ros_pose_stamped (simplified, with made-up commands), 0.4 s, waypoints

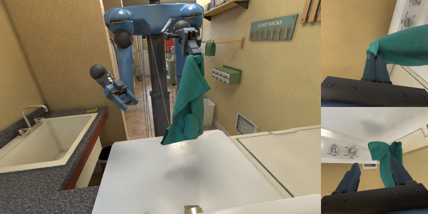R 483 -188 1229, 49 62 -62, -78 62 0, 66. L 571 82 1426, 91 0 -42, -42 0 -91, 4. Base. Camera 1113 -103 1478, -91 7 -40, 11 99 -7
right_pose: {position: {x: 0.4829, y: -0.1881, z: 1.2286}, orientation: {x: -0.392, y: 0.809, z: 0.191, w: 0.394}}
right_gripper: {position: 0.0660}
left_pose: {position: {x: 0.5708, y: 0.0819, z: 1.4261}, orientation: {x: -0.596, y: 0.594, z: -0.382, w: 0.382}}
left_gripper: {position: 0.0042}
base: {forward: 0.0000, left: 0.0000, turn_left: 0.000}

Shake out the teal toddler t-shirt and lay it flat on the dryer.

right_pose: {position: {x: 0.4830, y: -0.1881, z: 1.2286}, orientation: {x: -0.392, y: 0.809, z: 0.192, w: 0.394}}
left_pose: {position: {x: 0.5699, y: 0.0816, z: 1.3832}, orientation: {x: -0.626, y: 0.623, z: -0.333, w: 0.330}}
left_gripper: {position: 0.0000}
base: {forward: 0.0001, left: -0.0002, turn_left: 0.000}
